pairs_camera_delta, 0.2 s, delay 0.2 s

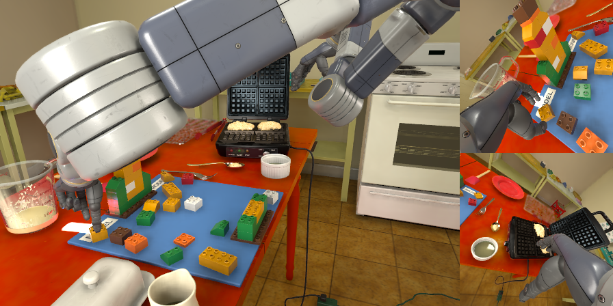R 246 -194 983, 3 93 35, -79 -20 59, 96, tips 15 -12 123, 21 106 124, 4 106 125, -13 107 122, -28 104 102. L -282 136 675, 2 93 36, 55 29 -79, 44, tips 15 -17 124, 24 -76 125, 6 -76 125, -10 -40 66, -21 -39 60. Base. Camera 414, -2 -93 -35

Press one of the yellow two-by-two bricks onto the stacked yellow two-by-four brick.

R: position x=+0 y=+0 z=+0 rotation rx=+0.0 ry=+0.0 rz=+0.0 thumb thumb_x=+0 thumb_y=+0 thumb_z=+0 | L: position x=+0 y=+3 z=+1 rotation rx=+0.0 ry=+0.1 rz=+0.2 grip=-1 thumb thumb_x=+0 thumb_y=+0 thumb_z=+0 index index_x=+0 index_y=+0 index_z=+0 middle middle_x=+0 middle_y=+0 middle_z=+0 ring ring_x=+0 ring_y=+0 ring_z=+0 little little_x=+0 little_y=+0 little_z=+0
